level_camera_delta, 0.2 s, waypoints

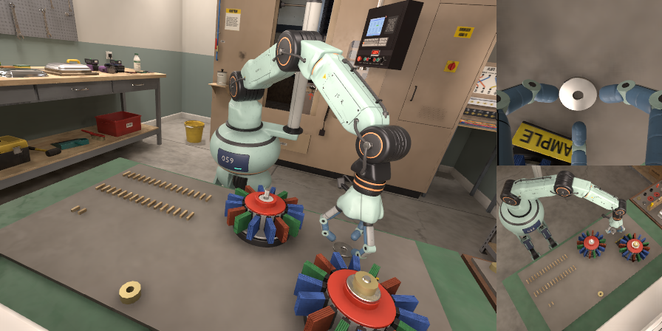R 278 377 463, 0 100 1, 94 1 -35, 51, tips 0 -34 136, 29 17 136, -29 16 136. Base. Camera 1208, 5 40 92, 99 -11 0

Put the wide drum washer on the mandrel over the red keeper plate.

R499516500499500500498t500502498i497498497m503499497
